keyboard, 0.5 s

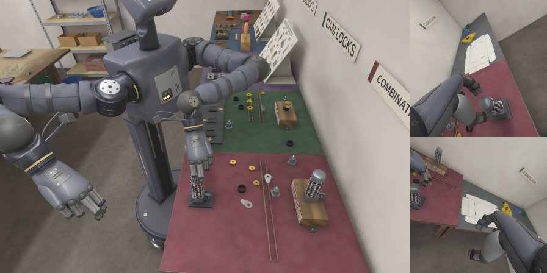R -294 480 314, 0 100 0, 86 0 -52, 48, tips 15 15 124, 24 79 126, 6 79 125, -10 40 66, -21 39 59. L -60 596 509, 0 100 0, -22 0 98, 43, tips 15 -17 125, 24 -76 126, 7 -75 126, -10 -41 66, -21 -39 59. Camera 753, -3 66 75, 100 5 0

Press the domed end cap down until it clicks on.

L> r2 x19 thumb 0 -11 0 index 0 11 0 middle 0 11 0
